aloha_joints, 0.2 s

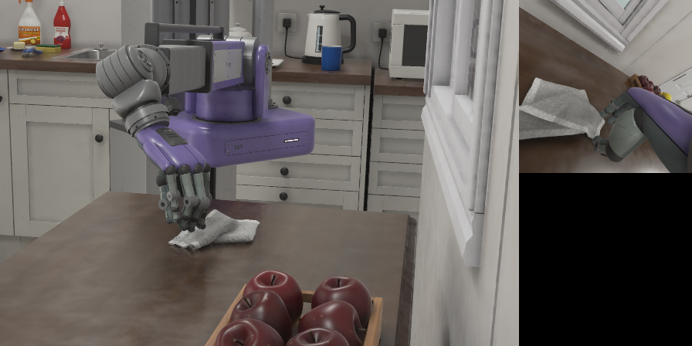R joints 48 94 216 34 -74 -66, 628 -482 946, 4 -3 -100, 97 24 3, 35, tips 14 22 121, 22 73 124, 2 71 124, -13 71 119, -28 73 108. Torso joints 593. Camera 1642 -1133 1299, -77 60 -23, 61 79 3
[0.838, 1.643, 0.216, 0.592, -1.296, -1.152, 0.38, 0.014, 0.022, 0.121, 0.022, 0.073, 0.124, 0.002, 0.071, 0.124, -0.013, 0.071, 0.119, -0.028, 0.073, 0.108, 0.593]

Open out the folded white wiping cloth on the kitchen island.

[0.845, 1.637, 0.226, 0.621, -1.347, -1.213, 0.37, 0.014, 0.022, 0.121, 0.022, 0.072, 0.124, 0.002, 0.071, 0.124, -0.013, 0.071, 0.120, -0.028, 0.074, 0.108, 0.593]
